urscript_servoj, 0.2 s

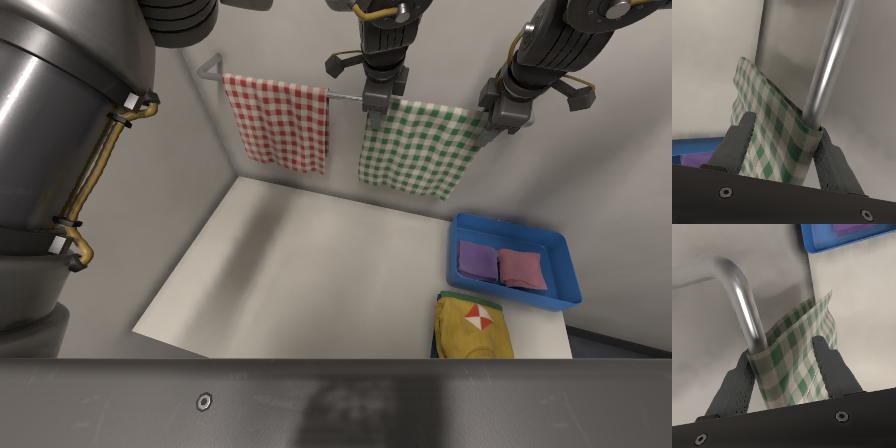R joints 132 35 -125 112 -68 2 88, 573 -307 447, 41 -11 -91, -87 25 -42, 54. L joints 119 -14 -114 65 -62 16 68, 632 -94 446, 41 -11 -91, 87 -25 42, 54. Torso joints 855. Base. Head 0 56. Camera 121 0 759, 56 0 -83, 0 -100 0
servoj([2.3013, 0.6146, -2.1881, 1.9576, -1.1880, 0.0426, 1.5309]) # right
rq_move(131) # right
servoj([2.0799, -0.2429, -1.9856, 1.1363, -1.0866, 0.2711, 1.1866]) # left
rq_move(131) # left
set_torso([0.855])
set_base([0.000, 0.000, 0.0000])
set_head([0.0007, 0.9767])

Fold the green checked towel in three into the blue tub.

servoj([2.2810, 0.6172, -2.1921, 1.9541, -1.1792, 0.0224, 1.5268]) # right
servoj([2.0623, -0.2494, -1.9935, 1.1258, -1.0791, 0.2608, 1.1837]) # left
